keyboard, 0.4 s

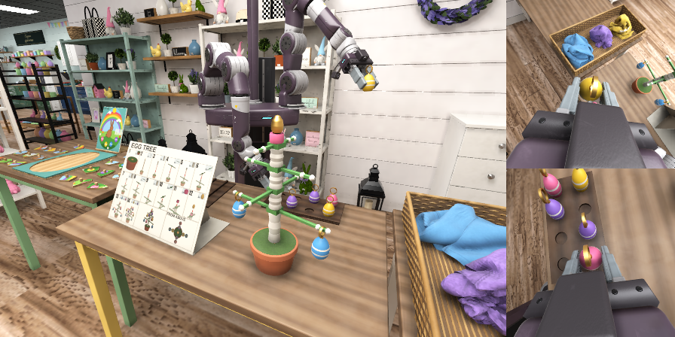R 81 435 885, 58 76 -29, -44 -1 -90, 40. L 387 45 887, 26 67 -69, -94 0 -35, 40. Base. Camera 1269, 0 36 93, 100 1 0

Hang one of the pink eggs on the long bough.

R> a37 r49 s11 e3 x39 L> x9
